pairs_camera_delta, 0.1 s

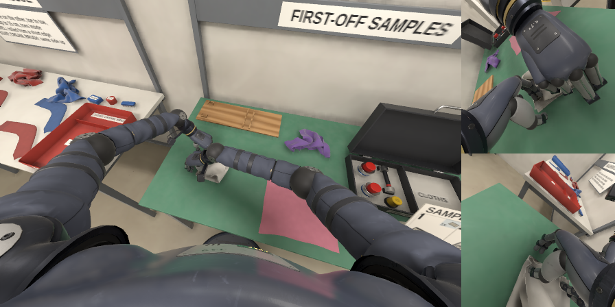R -161 83 744, -3 54 84, -94 -29 16, 36, tips 15 21 124, 23 72 125, 6 72 125, -10 40 66, -21 39 60. L -131 -2 795, -3 53 85, -94 -30 16, 36, tips 15 -21 124, 24 -72 125, 6 -73 125, -10 -40 66, -21 -39 60. Base. Head 6 57. Camera 1545, 0 -54 -84

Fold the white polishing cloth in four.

R: position x=-12 y=-3 z=+3 rotation rx=+0.0 ry=-0.8 rz=+0.5 grip=-1 thumb thumb_x=+0 thumb_y=+0 thumb_z=+0 ring ring_x=+0 ring_y=+0 ring_z=+0 little little_x=+0 little_y=+0 little_z=+0 | L: position x=-12 y=-2 z=+3 rotation rx=+0.5 ry=-0.8 rz=+0.5 grip=+1 thumb thumb_x=+0 thumb_y=+0 thumb_z=+0 index index_x=-1 index_y=+0 index_z=+0 ring ring_x=+0 ring_y=+0 ring_z=+0 little little_x=+0 little_y=+0 little_z=+0 | base forward=+0 left=+0 turn_left=+0.0 | head pan=+0.2 tilt=-0.1
